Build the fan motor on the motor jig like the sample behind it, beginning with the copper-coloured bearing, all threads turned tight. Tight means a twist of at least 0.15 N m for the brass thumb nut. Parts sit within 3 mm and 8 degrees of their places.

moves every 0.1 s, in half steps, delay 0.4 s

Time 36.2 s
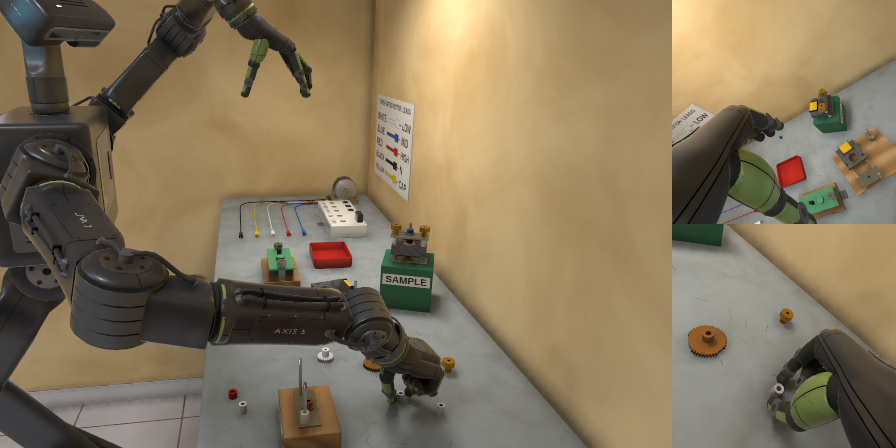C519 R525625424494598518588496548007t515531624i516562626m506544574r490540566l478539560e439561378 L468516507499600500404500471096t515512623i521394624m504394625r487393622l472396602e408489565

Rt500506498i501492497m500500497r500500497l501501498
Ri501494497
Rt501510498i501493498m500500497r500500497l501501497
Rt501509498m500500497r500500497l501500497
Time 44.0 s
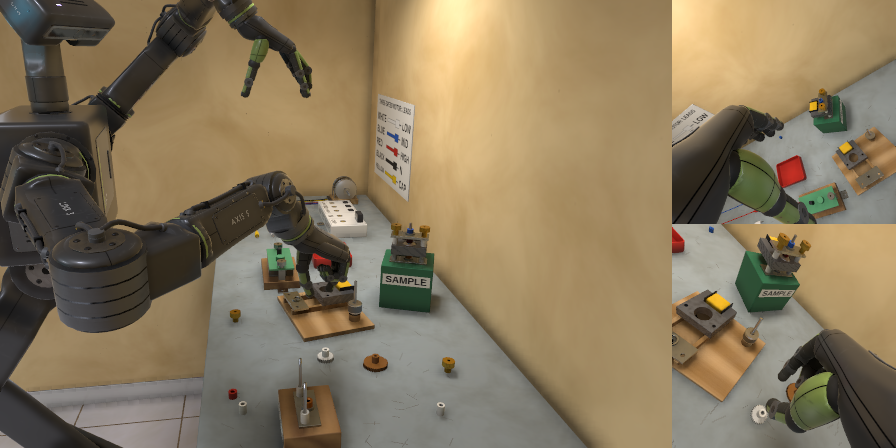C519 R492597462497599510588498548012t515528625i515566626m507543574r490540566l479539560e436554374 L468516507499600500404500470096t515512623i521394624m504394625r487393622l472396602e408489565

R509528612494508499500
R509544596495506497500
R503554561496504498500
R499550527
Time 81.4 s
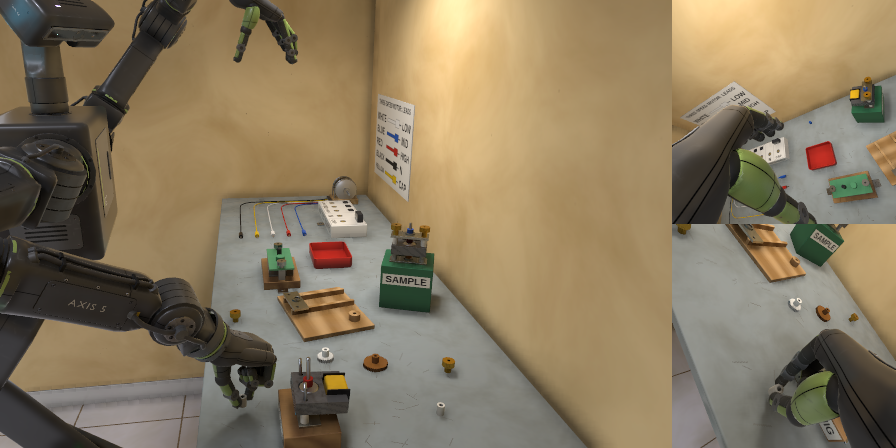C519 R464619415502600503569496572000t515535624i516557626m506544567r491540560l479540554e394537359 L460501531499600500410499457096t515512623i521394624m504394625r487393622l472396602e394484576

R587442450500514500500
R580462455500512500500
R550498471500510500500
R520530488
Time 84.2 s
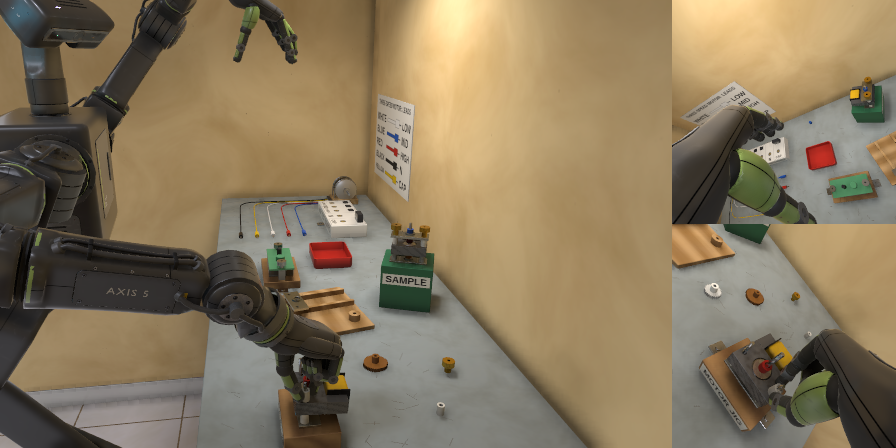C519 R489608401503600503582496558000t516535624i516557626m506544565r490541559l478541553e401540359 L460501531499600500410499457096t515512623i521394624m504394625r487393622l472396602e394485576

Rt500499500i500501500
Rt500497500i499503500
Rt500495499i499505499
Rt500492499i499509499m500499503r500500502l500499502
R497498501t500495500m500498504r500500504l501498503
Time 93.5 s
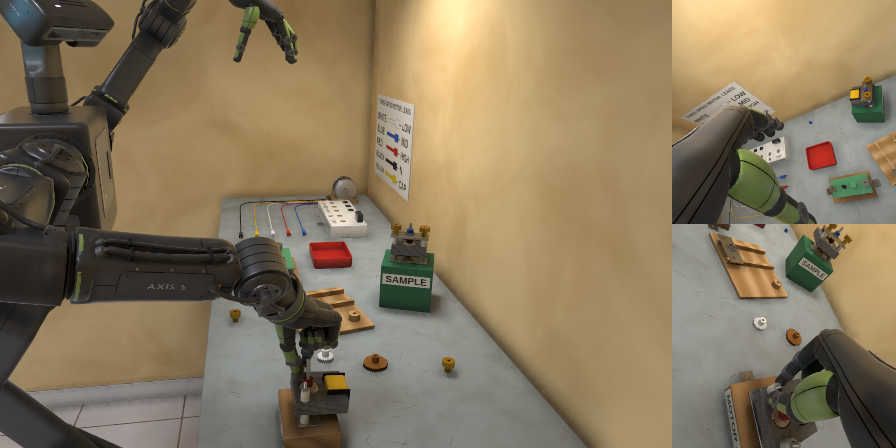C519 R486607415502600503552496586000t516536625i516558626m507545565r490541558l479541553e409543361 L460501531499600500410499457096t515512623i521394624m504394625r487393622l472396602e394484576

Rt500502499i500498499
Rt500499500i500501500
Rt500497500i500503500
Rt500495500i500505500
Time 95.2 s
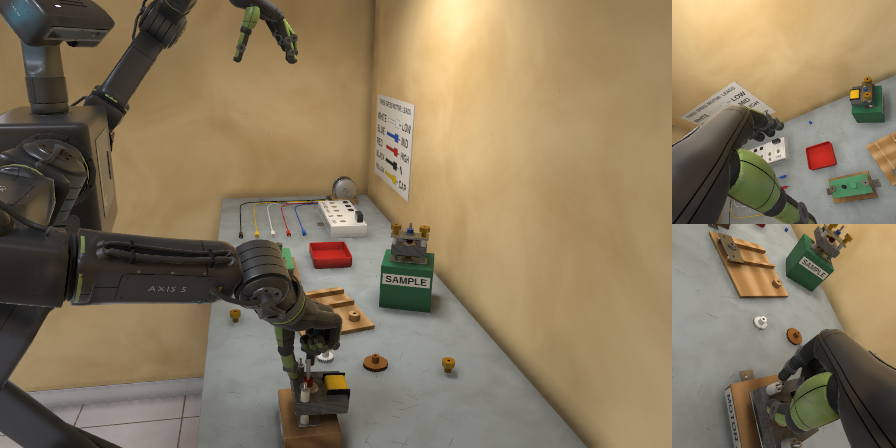C519 R487607415502600503551496586013t515527625i515567626m506544571r490540566l479538559e409543361 L460501531499600500410499457096t515512623i521394624m504394625r487393622l472396602e394484576

R488486596499476502500
R487502610497470501500
R487510614498464499500e578532532
R486510616500460500500e582530541
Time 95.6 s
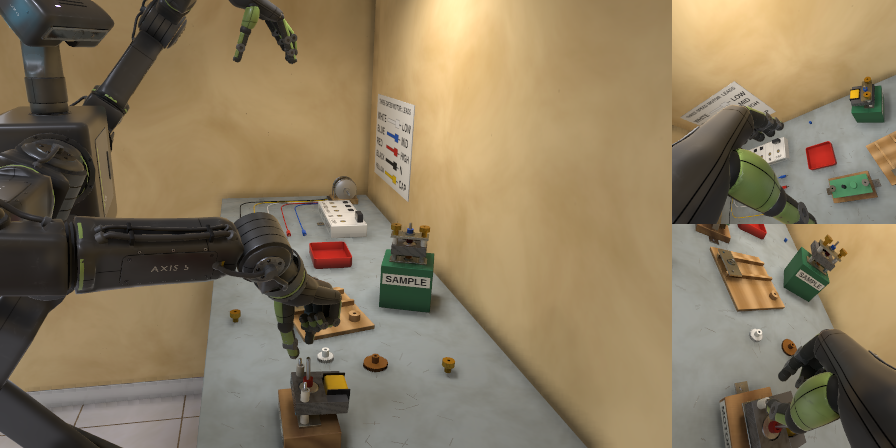C519 R486599420502600503548496588013t515527625i515567626m506543574r490540566l479539559e409542361 L460501531499600500410499457096t515512623i521394624m504394625r487393622l472396602e394484576

R487510614500460500500e583528548
R486512613500458500500
R486510613500458500500
R486512613500458500500
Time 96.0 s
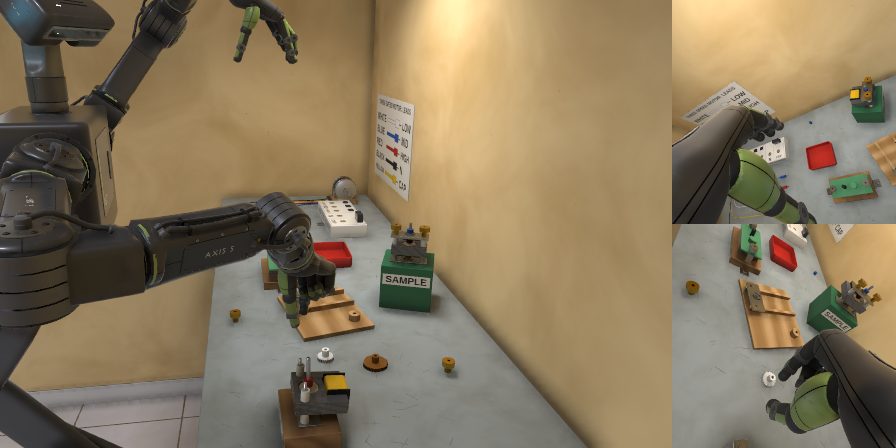C519 R484600443501600503527497596013t515527625i515567626m506543574r490540566l479539559e423549366 L460501531499600500410499457096t515512623i521394624m504394625r487393622l472396602e394484576

R486512613498460499500
R486514611498464499500
R488522605500468500500e557520591
R488532592500474500500
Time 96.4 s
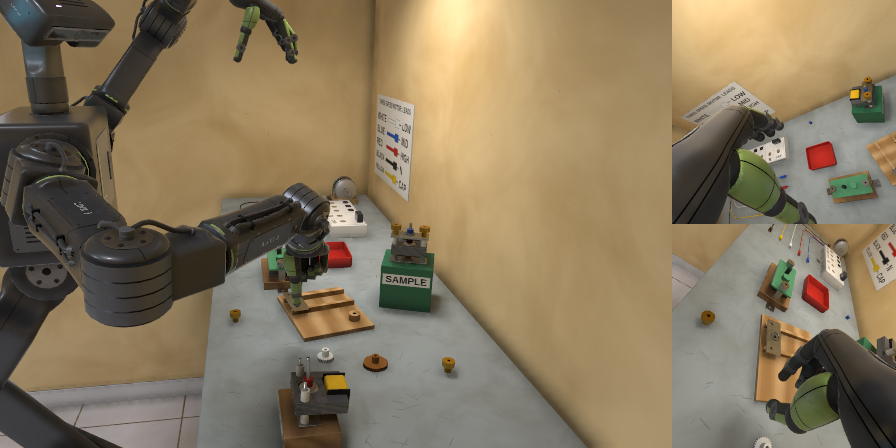C519 R481603468500600502496498600013t515527625i515567626m506543574r490540566l479539559e441555379 L460501531499600500410499457096t515512623i521394624m504394625r487393622l472396602e394484576

R490536563501482498500
R492536535501488498500
R495522513
hold
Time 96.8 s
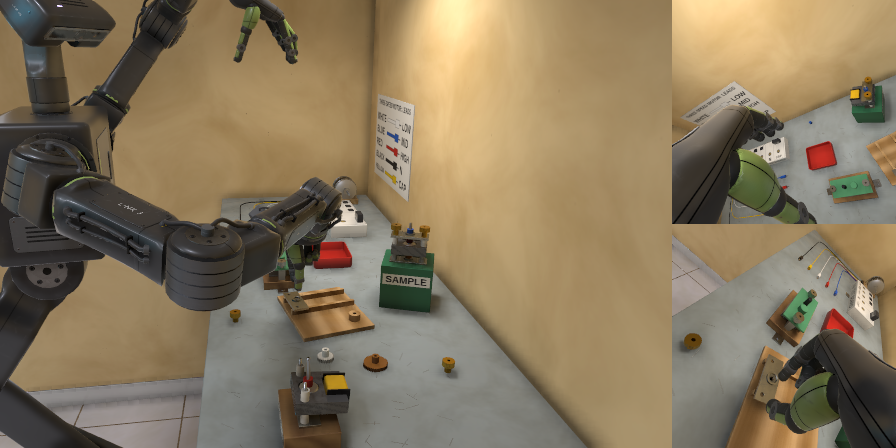C519 R479608491499600501470499595012t515527625i515567626m506543574r490540566l479539559e456561399 L460501531499600500410499457096t515512623i521394624m504394625r487393622l472396602e394484576

hold
R498498499
hold
hold
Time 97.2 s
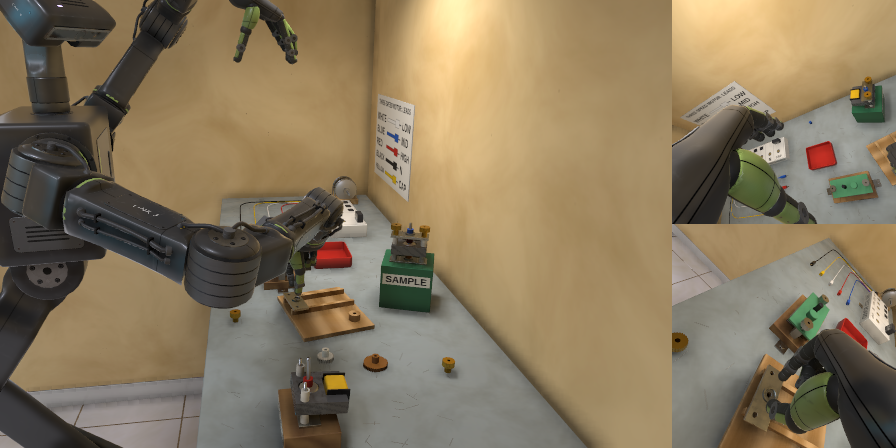C519 R478614498499600501463499593012t515527625i515567626m506543574r490540566l479539559e460565408 L460501531499600500410499457096t515512623i521394624m504394625r487393622l472396602e394484576

hold
R498498499
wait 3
Rt500499500i500501500m500500501
Rt500491502i500511502m499501510
Rt500477502i504525502m498514535
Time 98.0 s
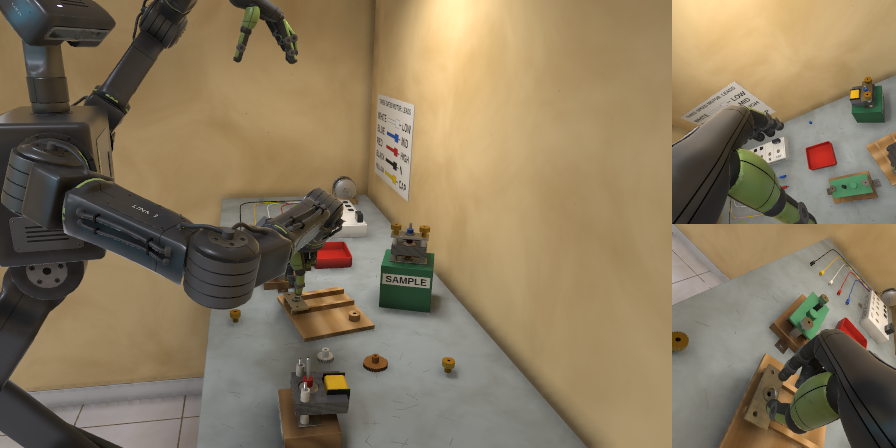C519 R478614498500600501463499593012t515527625i515567626m506543574r490540566l479539559e460565408 L460501531499600500410499457096t515512623i521394624m504394625r487393622l472396602e394484576

Rt500468500i507533499m497544548
Rt500470497i506525497m499558539
Rt500481496i506515496m502544517
Rm503525501
Rm502511499
hold
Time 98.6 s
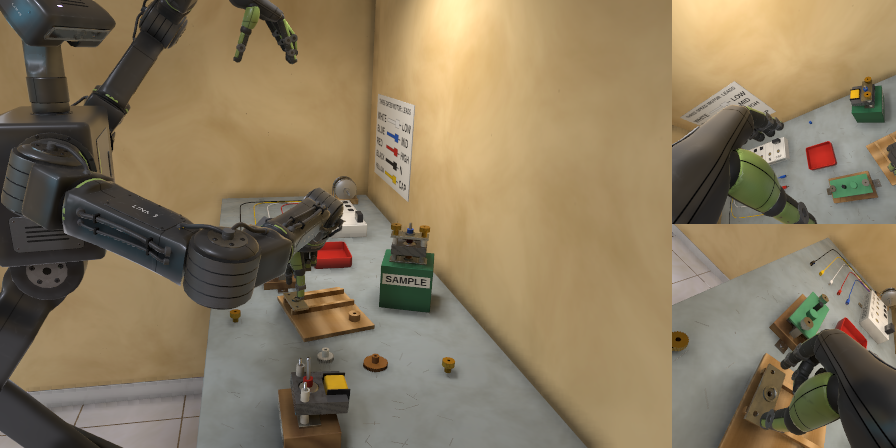C519 R478614497500600501463499593051t515507627i518590628m505556609r490540566l479539559e460565408 L460501531499600500410499457096t515512623i521394624m504394625r487393622l472396602e394484576

hold
hold
R501516503t500502501i500503499m500498500
R503532506500502500500
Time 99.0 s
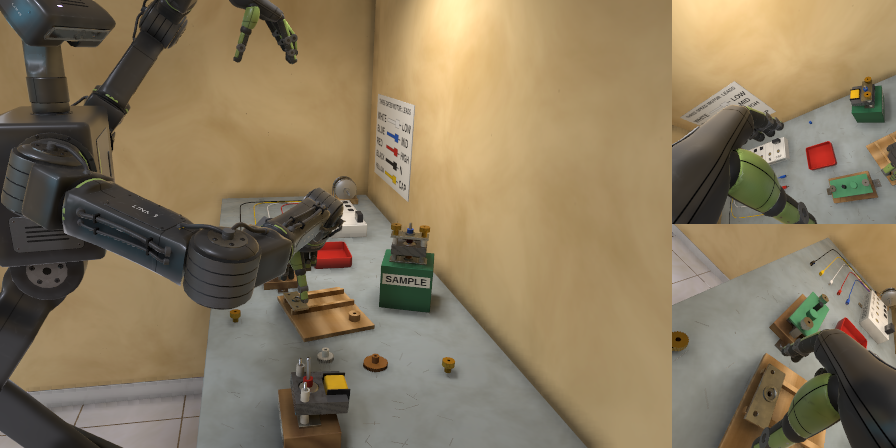C519 R478614497500600501463499593096t515488623i524601626m506604625r490540566l479539559e460565408 L460501531499600500410499457096t515512623i521394624m504394625r487393622l472396602e394484576

R502538505
R500532504
R497520501
hold
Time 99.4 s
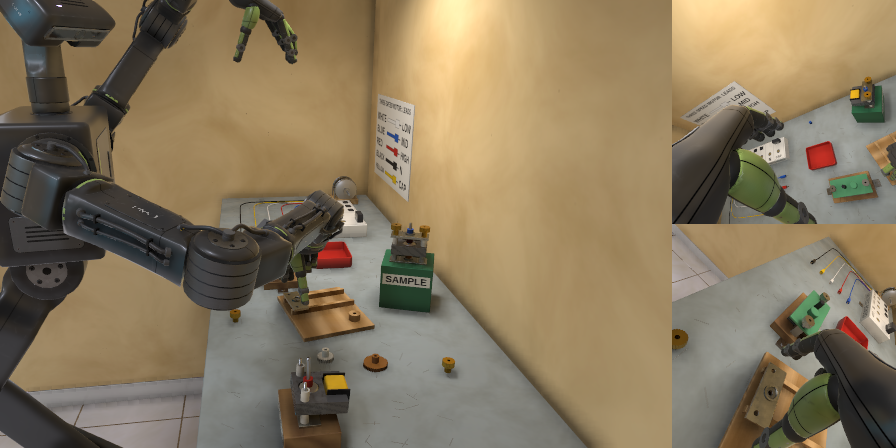C519 R478617498499600501463499593096t515489623i524601626m506606625r490540566l479539559e460566408 L460501531499600500410499457096t515512623i521394624m504394625r487393622l472396602e394484576

hold
hold
Rt500506501i500498500m500495500
hold
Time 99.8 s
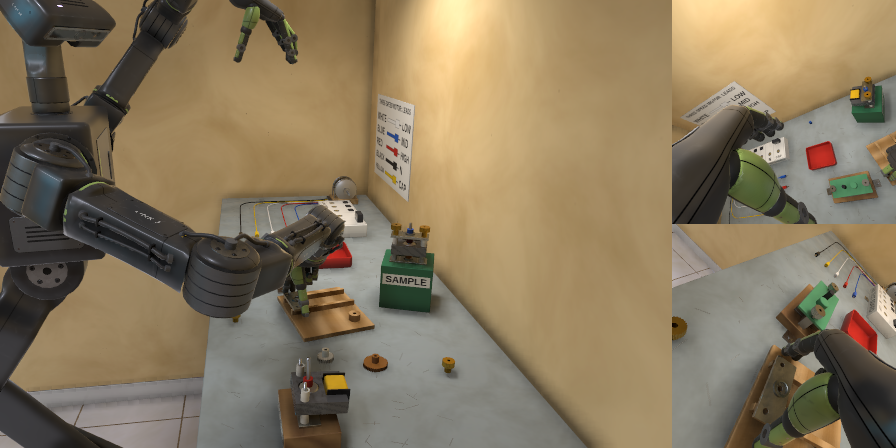C519 R479622498499600501464499593096t515490624i523602626m506605625r490540566l479539559e459569409 L460501531499600500410499457096t515512623i521394624m504394625r487393622l472396602e394484576

Rm500495500
Rm500495500
Rm500495500
Rt500498500i501507498m500495500
Rt500495499i501508498m500495500
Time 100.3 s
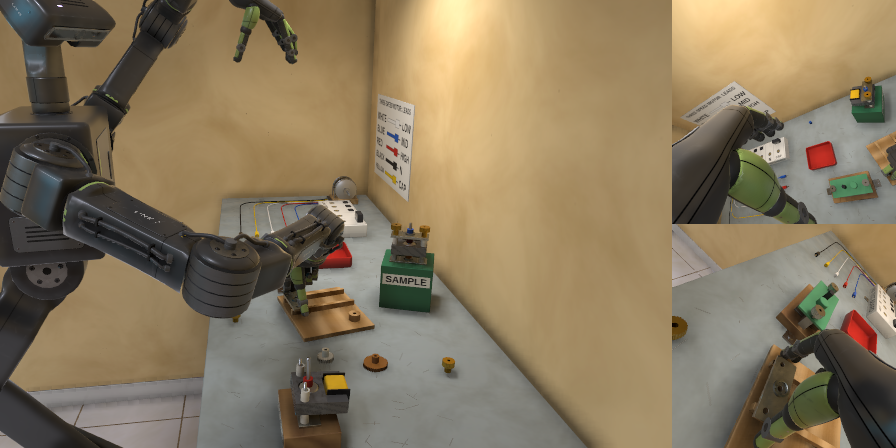C519 R479622498499600501464499593089t515495624i523596627m506600625r490540566l479539559e459569409 L460501531499600500410499457096t515512623i521394624m504394625r487393622l472396602e394484576

Rm500495500
Rm500495500
Rm500495500
Rm500495500
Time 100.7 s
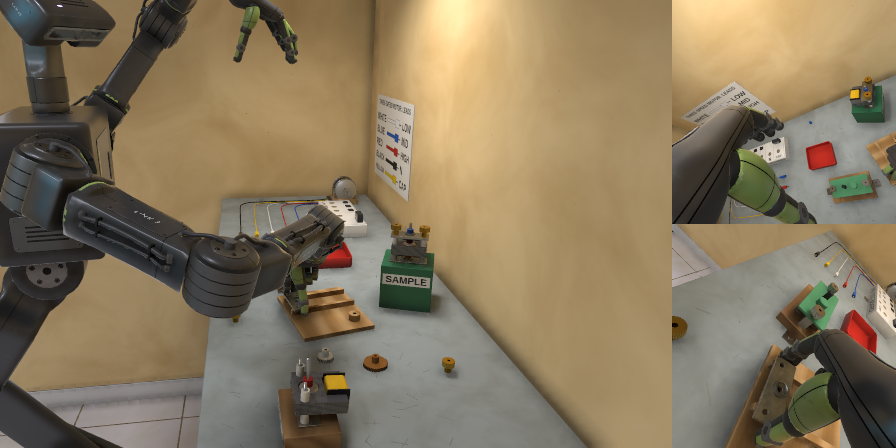C519 R479622498499600501464499593085t515496625i523598627m506595625r490540566l479539559e459569409 L460501531499600500410499457096t515512623i521394624m504394625r487393622l472396602e394484576

Rm500495500
Rm500495500
Rt500501500m500499500
Rt500505502i500498501m500499500
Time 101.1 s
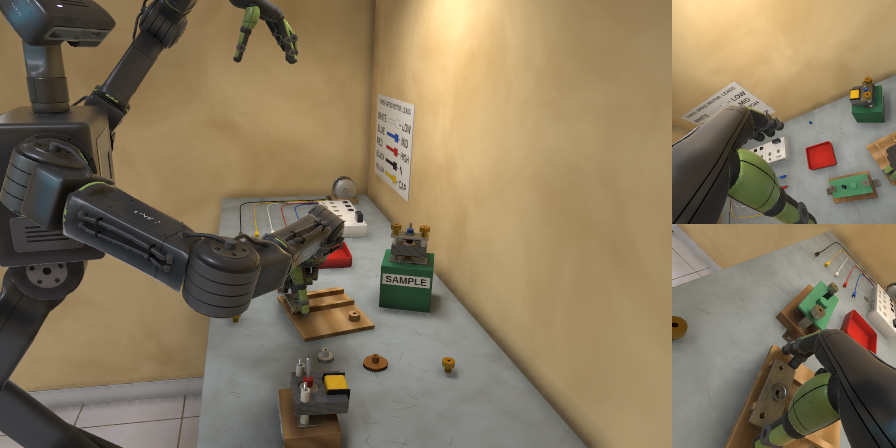C519 R479622498499600501464499593089t515492624i524603625m506589625r490540566l479539559e459569409 L460501531499600500410499457096t515512623i521394624m504394625r487393622l472396602e394484576

Rt500510502i499496501m500497499r500500497l500500498
Rt500512502i499495501m500494499l501500497
Rt500510502
Ri500497501m500491499r500500497l501501497
hold
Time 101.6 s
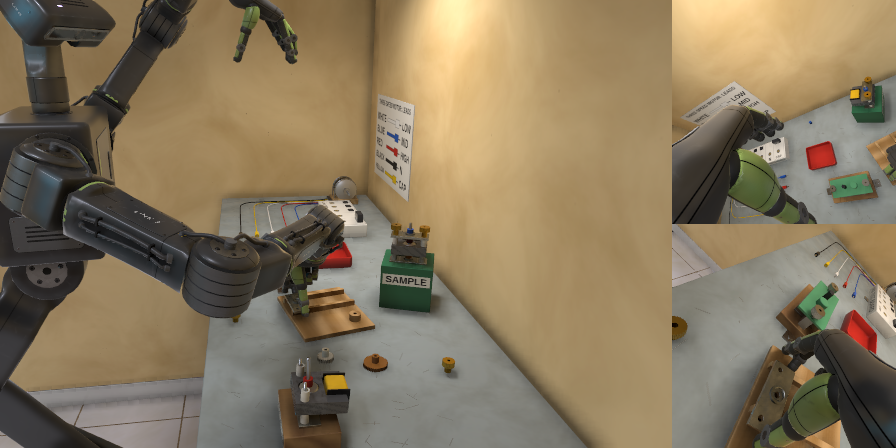C519 R479622498499600501464499593087t515492624i524603625m506586625r490540566l479539559e459569409 L460501531499600500410499457096t515512623i521394624m504394625r487393622l472396602e394484576

Rt499509501r500500497l500500498
Rr500500497l500500498
hold
R498478499r500501497l500501498
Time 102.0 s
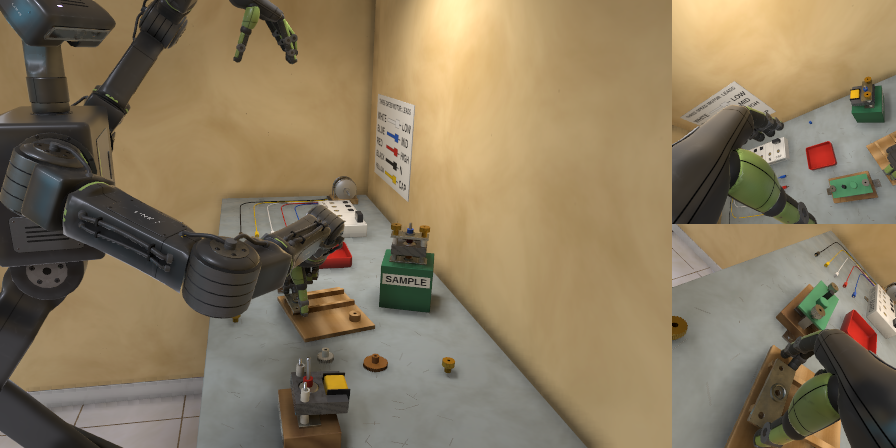C519 R479622498499600501464499593081t515496625i523598626m506587625r490540562l479540556e459569409 L460501531499600500410499457096t515512623i521394624m504394625r487393622l472396602e394484576

R498440495e507468492
R501412478498502499500
R503406449498504499500r499501499l500501499
R506420419500504500500
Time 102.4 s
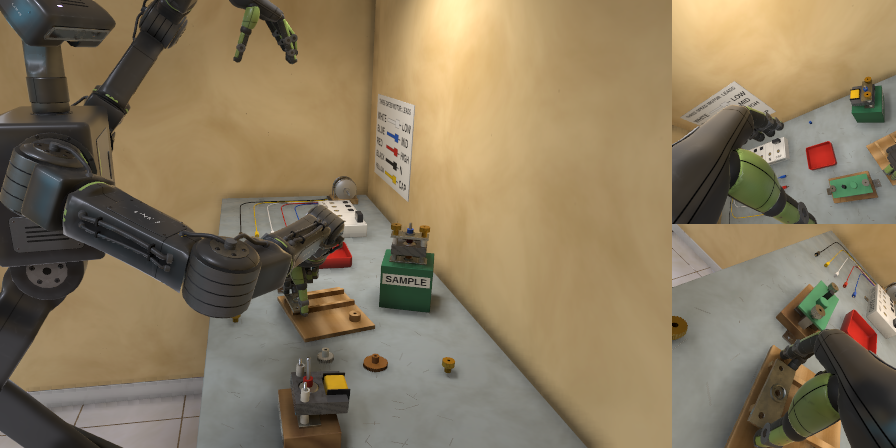C519 R479622498499600501464499593080t515496625i523596627m506586625r491540559l479540554e459569409 L460501531499600500410499457096t515512623i521394624m504394625r487393622l472396602e394484576

R511440394500504500500
R512460383499506502500r500501499l500500499
R512468379499506502500e449474426
R510472382500506500500
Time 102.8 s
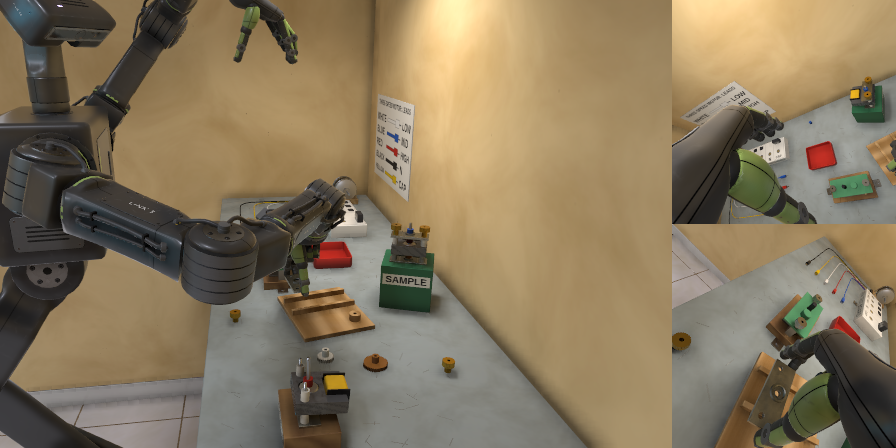C519 R480607493500600501465499594080t515496625i523596627m506586625r490541557l479541552e459561404 L460501531499600500410499457096t515512623i521394624m504394625r487393622l472396602e394484576

R513472381500506500500
R512474383500506500500
R513474381499506502500
R511474381499506502500
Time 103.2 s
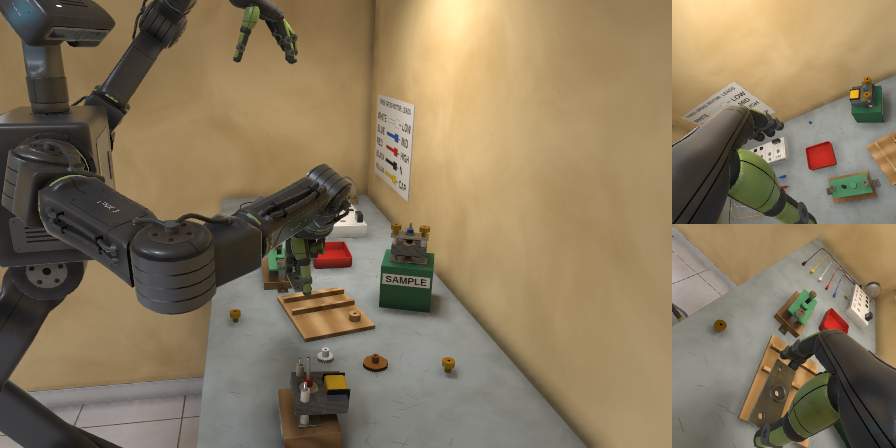C519 R482597469500600501469499595080t515496625i523596627m506586625r490542556l478542551e449556387 L460501531499600500410499457096t515512623i521394624m504394625r487393622l472396602e394484576

R512474379498506499500
R512482383498506499500
R513492386
R508512411497502501500
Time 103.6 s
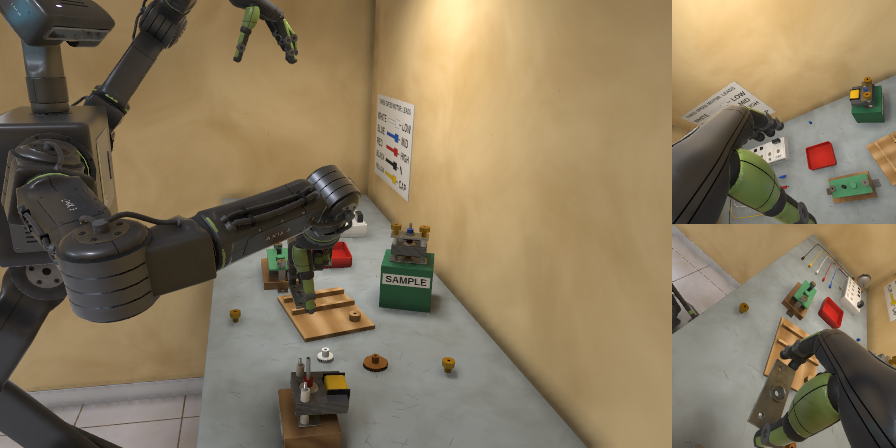C519 R485592443500600502473498596080t515496625i523596627m506586625r490543556l478542551e437552375 L460501531499600500410499457096t515512623i521394624m504394625r487393622l472396602e394484576

R504534447498502499500
R501536482
R499518497
Rt498508501
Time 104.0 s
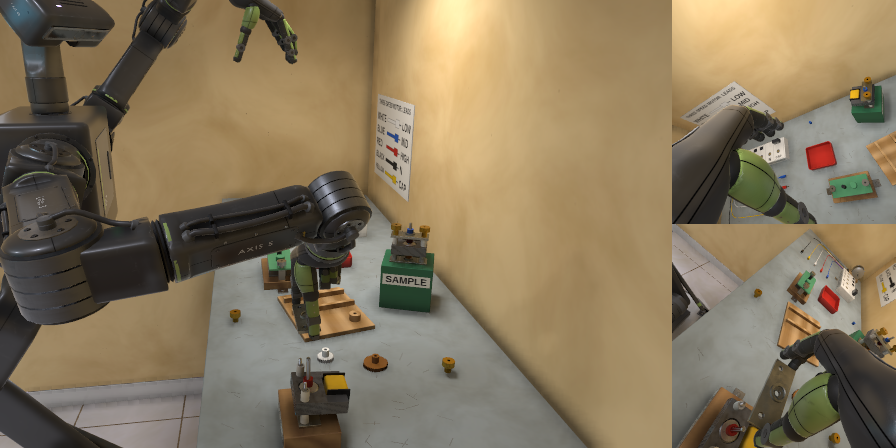C519 R488588417500600502477498597080t515496625i523596627m506586625r490543556l478542551e429549369 L460501531499600500410499457096t515512623i521394624m504394625r487393622l472396602e394484576

hold
hold
hold
hold
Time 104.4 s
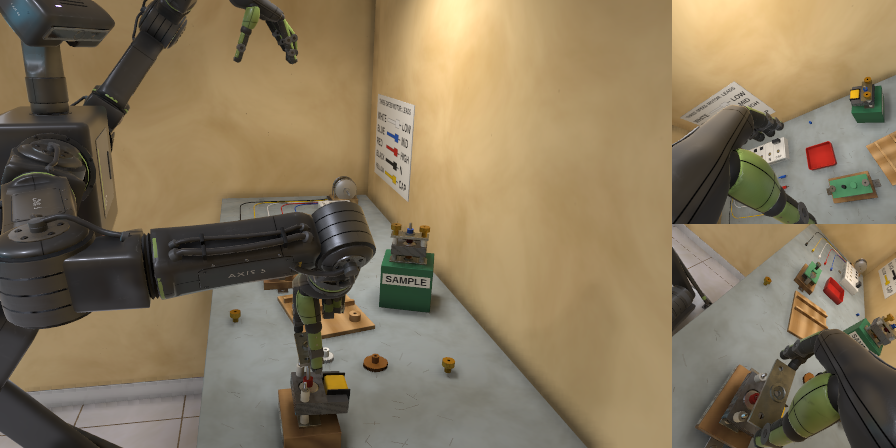C519 R489595410500600501478499598080t515496625i523596627m506586625r490543556l478542551e427550368 L460501531499600500410499457096t515512623i521394624m504394625r487393622l472396602e394484576

R496496503
hold
R496496503
hold
hold
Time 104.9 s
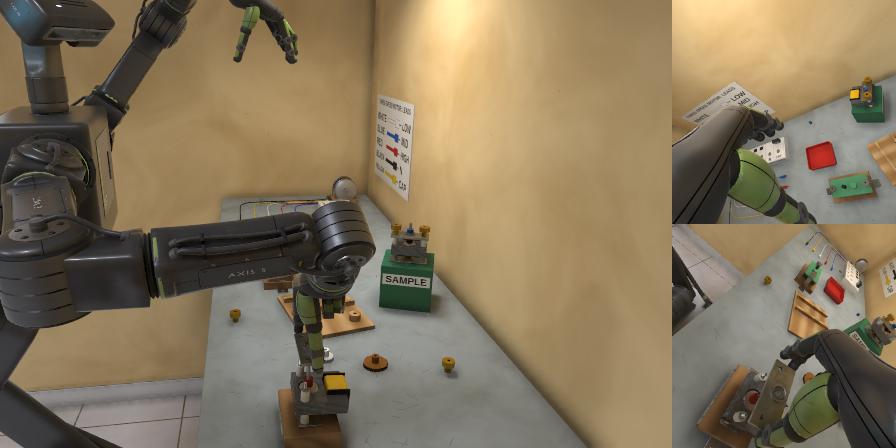C519 R489595410500600501478499598080t514496625i523596627m506586625r490543556l478542551e427550368 L460501531499600500410499457096t515512623i521394624m504394625r487393622l472396602e394484576

R498508504502502508500t500508502
R498516504502504513500
R498512504501502510500
hold
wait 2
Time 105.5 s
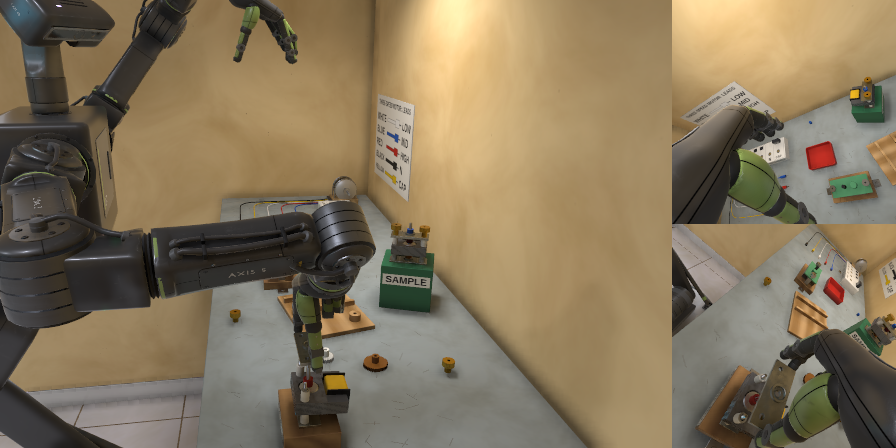C519 R489595410498600502479498598081t514495625i523596627m506586625r490543556l478542551e427550368 L460501531499600500410499457096t515512623i521394624m504394625r487393622l472396602e394484576

R497500501498500499500
R497506501497500501500
R497510501
R499510502
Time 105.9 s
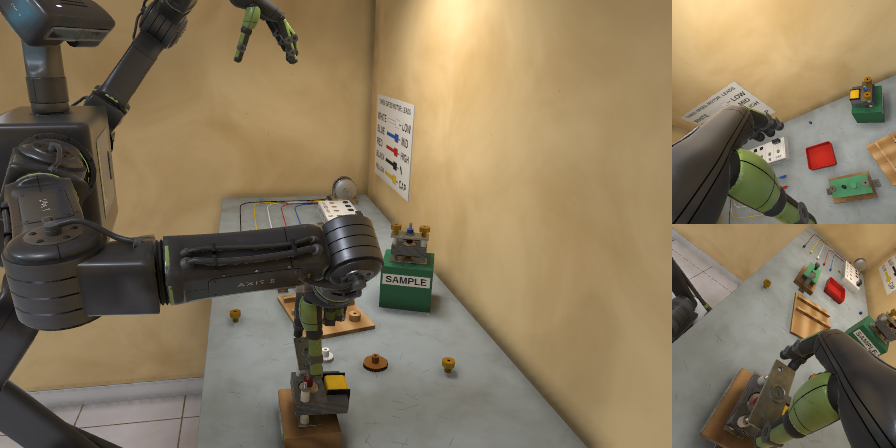C519 R489597410494600503480496598081t514495625i523596627m506586625r490543556l478542551e429551369 L460501531499600500410499457096t515512623i521394624m504394625r487393622l472396602e394484576

R498514504e500498500
R496516503e500496500
hold
R497500501
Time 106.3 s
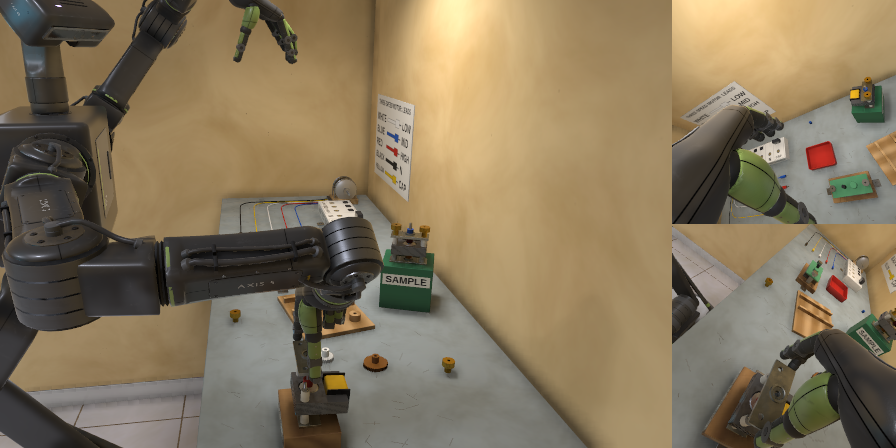C519 R489599410493600501480497598081t514495625i523596627m506586625r490543556l478542551e429551369 L460501531499600500410499457096t515512623i521394624m504394625r487393622l472396602e394484576

hold
hold
hold
R499500502499500502500
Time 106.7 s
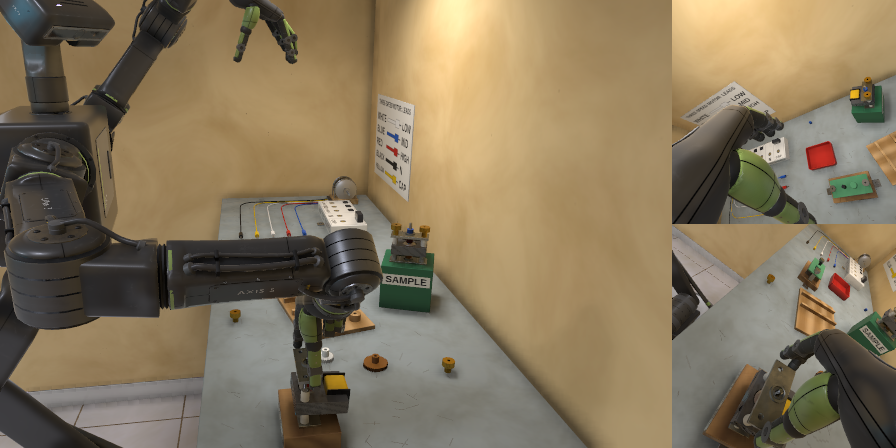C519 R489602410493600501480497598081t514495625i523596627m506586625r490543556l478542551e429551369 L460501531499600500410499457096t515512623i521394624m504394625r487393622l472396602e394484576

R499504502
R499506502
R497506501
R497508501
R497508501
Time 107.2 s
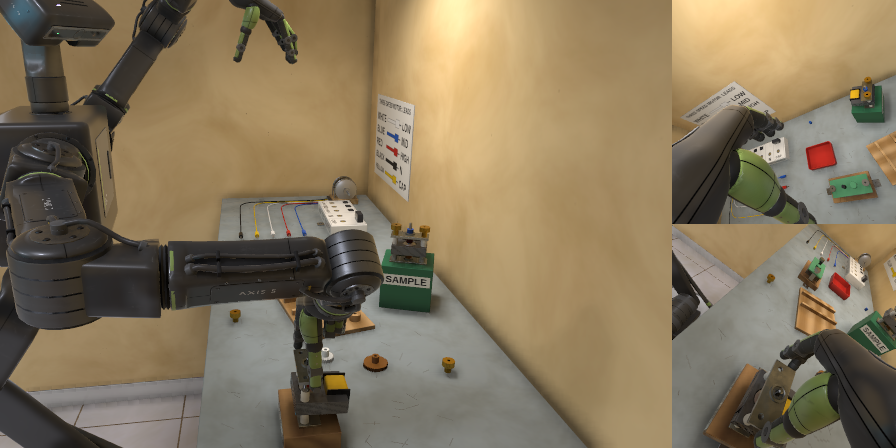C519 R489602410492600501480497598081t514495625i523596627m506586625r490543556l478542551e429551369 L460501531499600500410499457096t515512623i521394624m504394625r487393622l472396602e394484576

R497510501
R497510501
R497506501
hold
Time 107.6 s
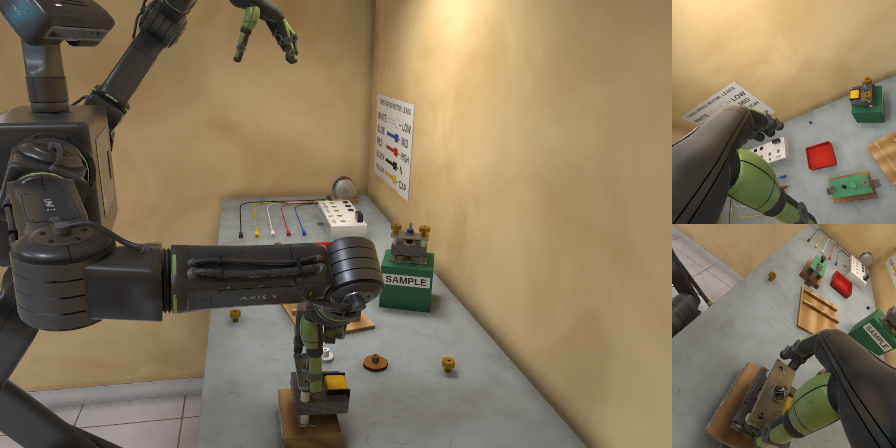C519 R489604410492600501480497598081t514495625i523596627m506586625r490543556l478542551e430552370 L460501531499600500410499457096t515512623i521394624m504394625r487393622l472396602e394484576

hold
Rt500506501m500495500
Rt500502500m500498500
Rt500499500i500501500m500501500
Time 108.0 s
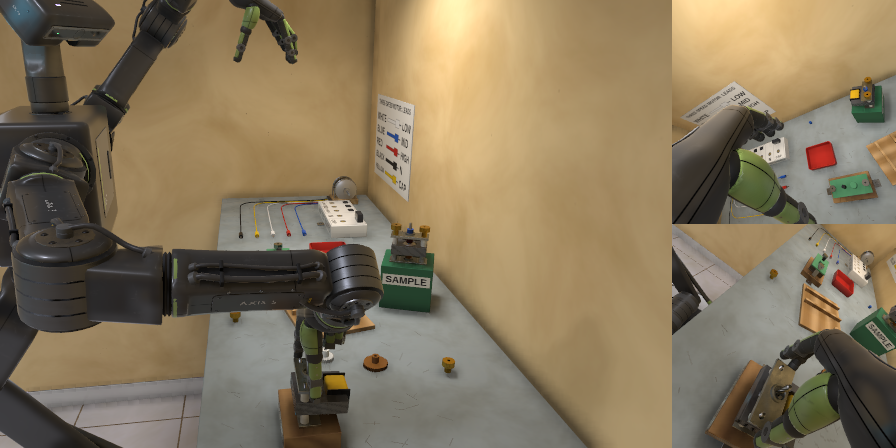C519 R489606410492600501480497598081t515495625i523596627m506586625r490543556l478542551e430552370 L460501531499600500410499457096t515512623i521394624m504394625r487393622l472396602e394484576

Rt500497499i500502499m500503499
Rt500496500m500503500
Ri500499500
Rt500499500i500502499m500508500r500499502l500499502
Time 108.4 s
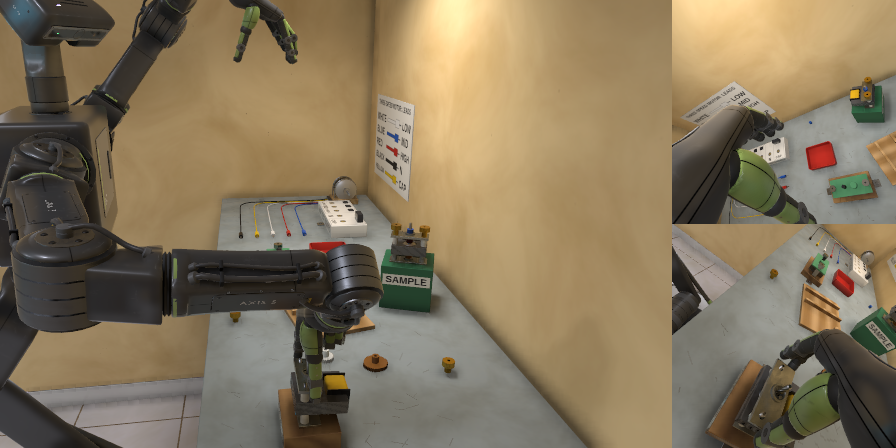C519 R489606410492600501480498598082t515495625i523596627m506587626r490543556l478542551e430552370 L460501531499600500410499457096t515512623i521394624m504394625r487393622l472396602e394484576

Ri501506499m500513500r500499504l500499503
Ri501509498r500497505l501497504
Rr500499506l501499505
R499494502i500506498
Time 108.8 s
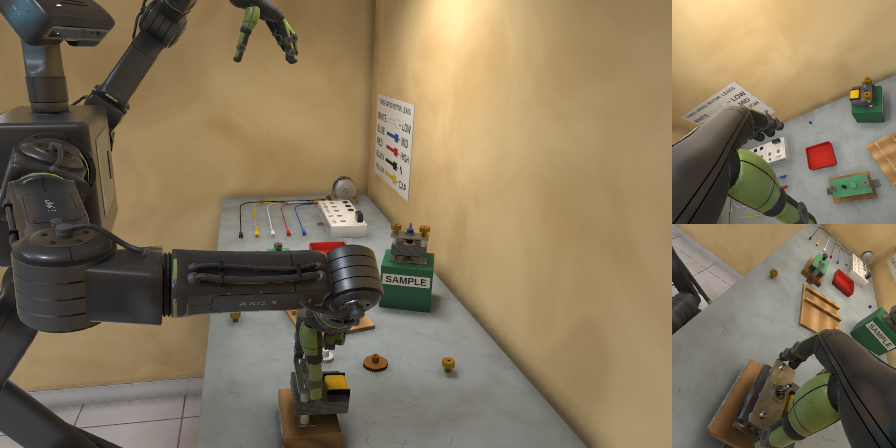C519 R489606410492600501480497598086t515491624i523593628m506590625r490543556l478542551e430552370 L460501531499600500410499457096t515512623i521394624m504394625r487393622l472396602e394484576

R499480502r500500504l500500503
R497466501t500499500
R497464501r500500502l500500502
R497470501
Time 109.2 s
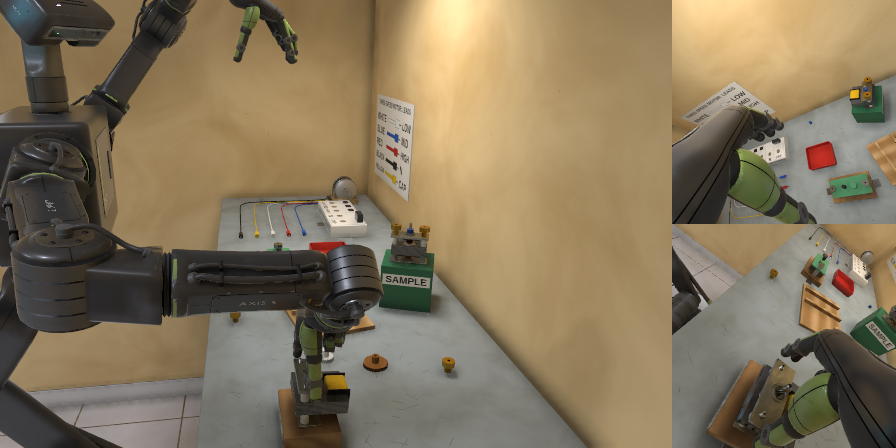C519 R489606410492600501480497598095t515491624i524601626m507603625r490540562l479539556e430552370 L460501531499600500410499457096t515512623i521394624m504394625r487393622l472396602e394484576

R496482503r500500501
hold
hold
R495496504t500501501m500499500
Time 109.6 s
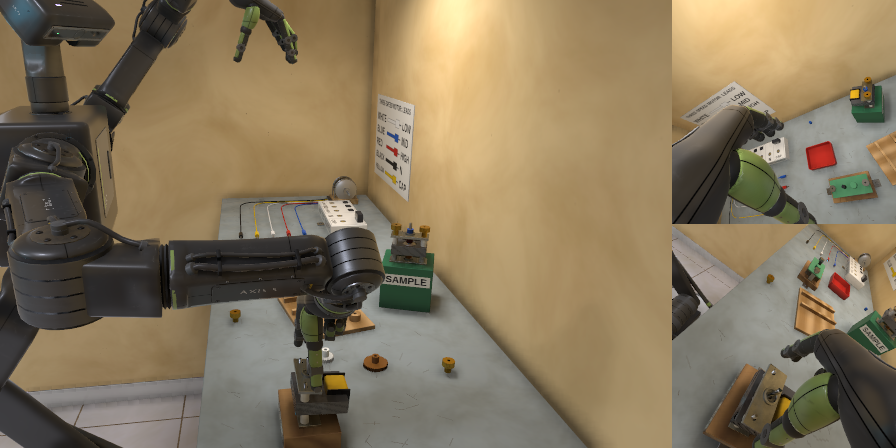C519 R489601410492600501480497598095t515491624i523599626m507603625r490540565l478539559e430551370 L460501531499600500410499457096t515512623i521394624m504394625r487393622l472396602e394484576

R477478517498498499500t500513501i501494499m500488500
R454462534
R430470553501498498500i500494499m500488500
R415492567501498498500t500506499i500492499m500488500
R412506577501498498500t500508499i500490500m500488500
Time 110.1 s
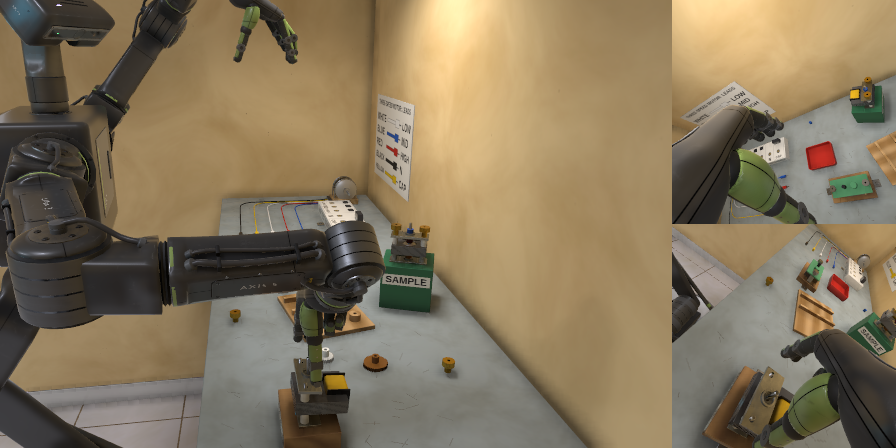C519 R489599410492600501480497598095t515491624i523599626m507603625r490540566l478539559e429551369 L460501531499600500410499457096t515512623i521394624m504394625r487393622l472396602e394484576

R416512582501496498500t500509500i500489500m500488500
R422516587t500510500i500489500m500488500
R428518593503496499500t500510500i500488500m500495500
R440516597504496497500t500509500i500495500m500495500
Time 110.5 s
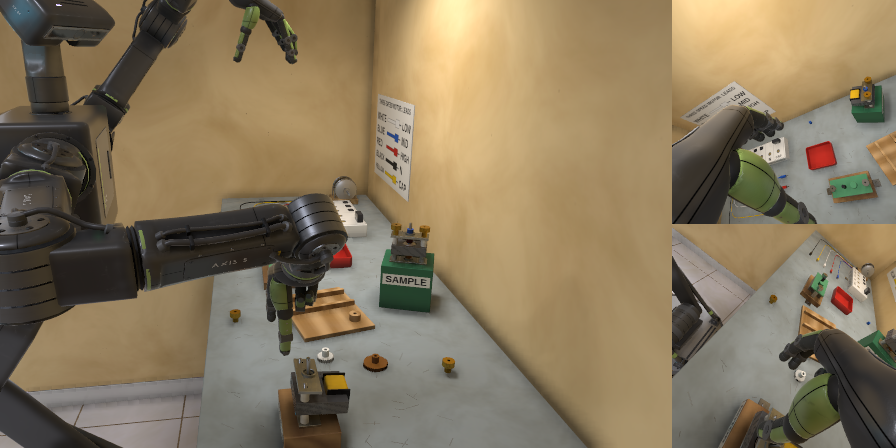C519 R476595420494600500478499598070t515504625i524591626m506588626r490540566l478539559e422548365 L460501531499600500410499457096t515512623i521394624m504394625r487393622l472396602e394484576

R448516602t500503500i500495500
R457514607501498498500t500503500e560524528
R462516609502496496500t501502499i500496499m500498499
R472520608502496496500t501508499i500495499m500496499r500500498l501500498
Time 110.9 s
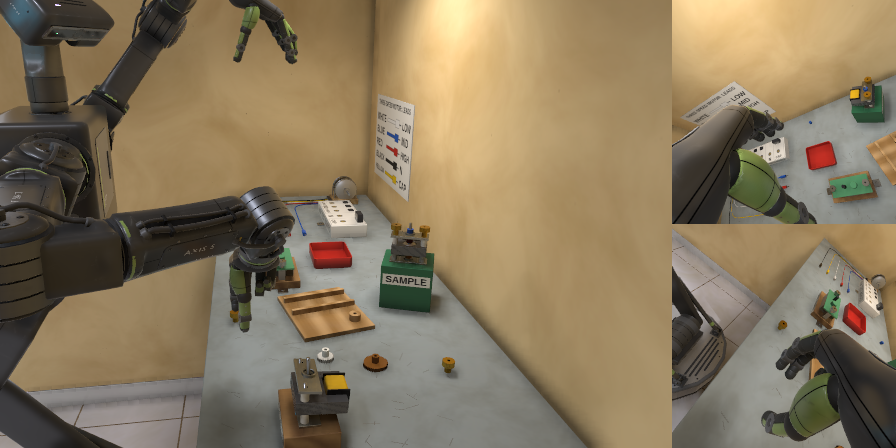C519 R460598439495600500475499597044t515516625i524576626m506573626r490540566l478539559e419547364 L460501531499600500410499457096t515512623i521394624m504394625r487393622l472396602e394484576

R478528607501496498500t500501500i500501500m500501500r499500500l501500500
R484544596502498496500i500502500r500500501
R490558577r500500501
R493560546501500498500m500501500
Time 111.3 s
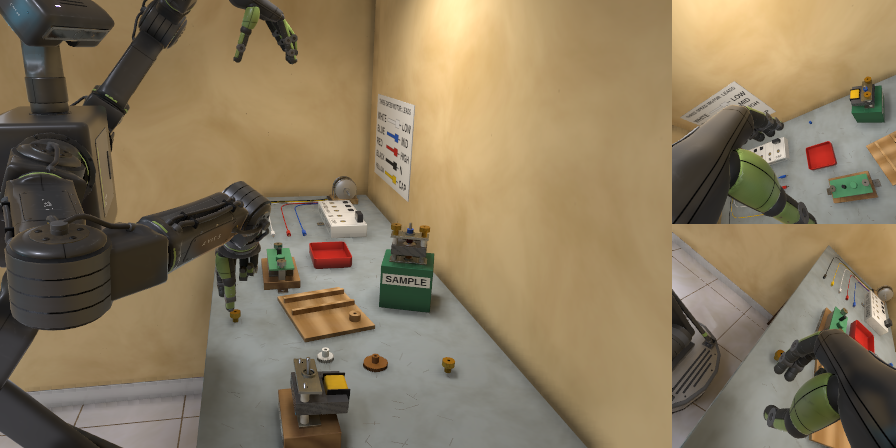C519 R451602461497600501473498596035t515521624i524571625m506571625r490540566l478539559e431552371 L460501531499600500410499457096t515512623i521394624m504394625r487393622l472396602e394484576

R496550520
R497528505
hold
hold
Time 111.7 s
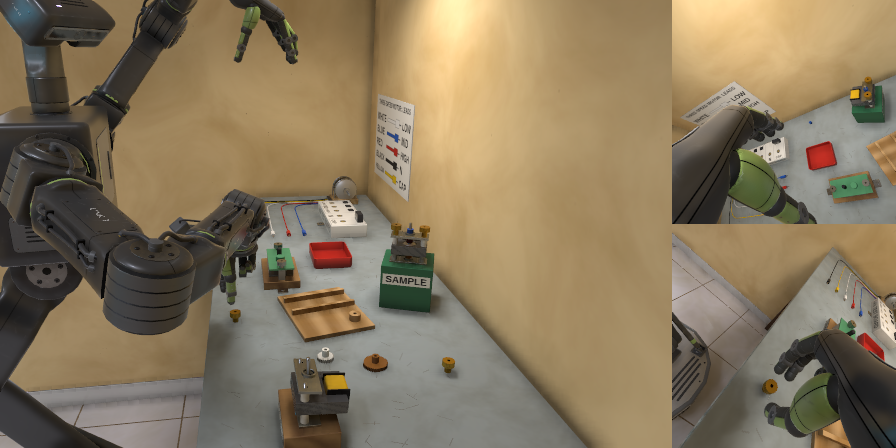C519 R448612482499600502471498596034t515523624i524571625m506572625r490540566l479539559e446562385 L460501531499600500410499457096t515512623i521394624m504394625r487393622l472396602e394484576

hold
R506508510501498498500
R511520517
R508528514
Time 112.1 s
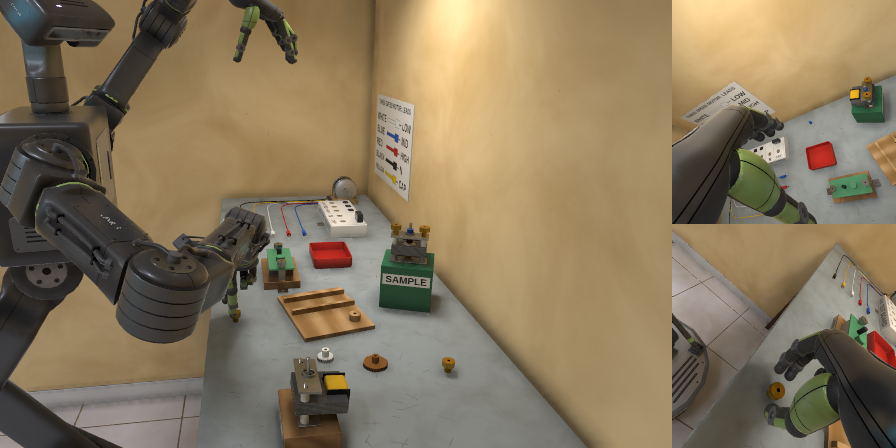C519 R447619484499600502471498596034t515522624i524572625m506572625r490540566l479539559e447565387 L460501531499600500410499457096t515512623i521394624m504394625r487393622l472396602e394484576

R503528506
R499516502
hold
R497498501
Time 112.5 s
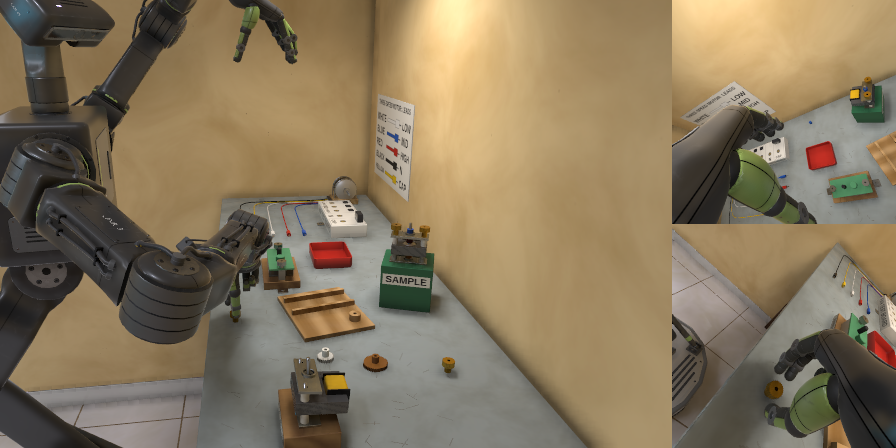C519 R449621486499600502470498595034t515522624i524572625m506572625r490540566l479539559e448567389 L460501531499600500410499457096t515512623i521394624m504394625r487393622l472396602e394484576

hold
Rt500506500i500496500m500495500
hold
Rm500495500
